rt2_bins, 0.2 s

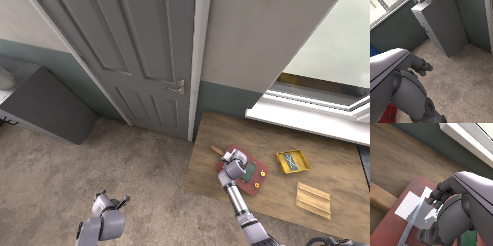R 337 -363 51, 1 -2 -100, 58 -81 2, 48, tips 15 14 125, 23 77 126, 5 77 125, -12 41 59, -27 38 55. L 294 325 179, 13 2 -99, -61 -79 -9, 96, tips 15 12 123, 26 -105 124, 5 -106 125, -16 -106 122, -40 -102 103. Base. Head -15 63. Camera 221 -16 952, 44 -12 -89, -26 -97 0

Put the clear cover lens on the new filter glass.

0 128 129 135 128 128 128 167 128 128 128 128 128 128 128 128 128 128 128 128 128 128 128 128 128 128 128 128 128 0 128 128 128 128 128 128 128 128 128 128 128 128 128 128 128 128 128 128 128 128
